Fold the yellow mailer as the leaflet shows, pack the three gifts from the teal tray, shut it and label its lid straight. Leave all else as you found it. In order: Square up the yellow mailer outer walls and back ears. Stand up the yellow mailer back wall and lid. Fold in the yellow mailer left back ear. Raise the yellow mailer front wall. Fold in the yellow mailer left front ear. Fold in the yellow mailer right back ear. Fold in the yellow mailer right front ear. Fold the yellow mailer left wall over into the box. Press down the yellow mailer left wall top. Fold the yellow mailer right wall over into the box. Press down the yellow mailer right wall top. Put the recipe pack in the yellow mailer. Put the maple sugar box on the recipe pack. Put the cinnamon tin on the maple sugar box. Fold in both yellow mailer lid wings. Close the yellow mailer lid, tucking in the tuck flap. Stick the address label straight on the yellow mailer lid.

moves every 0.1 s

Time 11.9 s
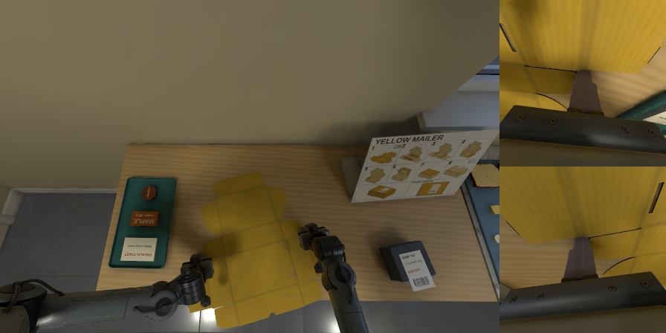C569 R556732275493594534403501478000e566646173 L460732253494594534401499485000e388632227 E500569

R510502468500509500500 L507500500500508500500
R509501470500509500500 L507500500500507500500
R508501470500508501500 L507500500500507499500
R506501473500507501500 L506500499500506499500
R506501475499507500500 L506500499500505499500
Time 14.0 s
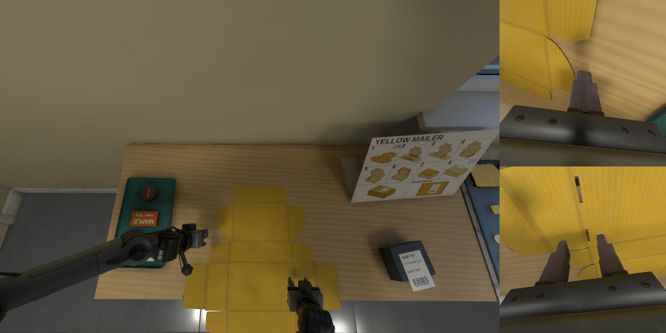C569 R543723234501594534400500501042e554619141 L464722273533592524406532505000e378620232 E500569

R460503465500500500531e501488491 L506493531495503483500
R461505465e511496495 L509493531495503483500
R460507466e515504501 L509494531494503483500
R460512469e511512507 L510494531495503483500
R464518474e498512508 L513494530495503483500
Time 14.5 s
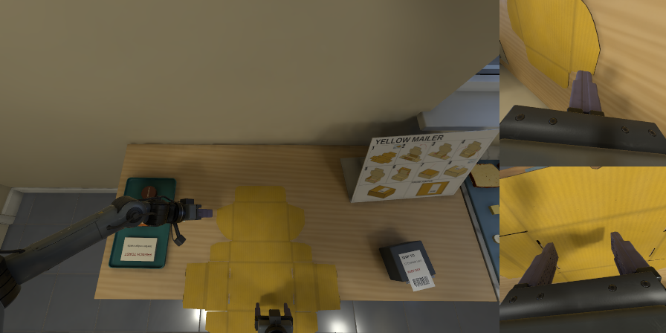C569 R521725215501594535400500501080e558619140 L468719290561578512421561505000e382621240 E500569

R477520484 L516496528495504483500
R491518495 L518497527495503483500
R499517500 L523499524495503483500
R501517500 L526500518495503484500
R501511500 L527500507497502490500
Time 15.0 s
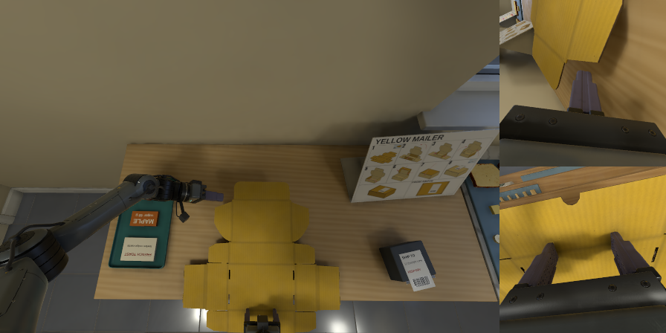C569 R513736209501594535400500501080e554623144 L479717305585553500447585501000e398627253 E500569

L526501496
L526501491
R500498500501500500500 L524500492
R499487503508500500500 L515500495
R498474508515500499500e514493493
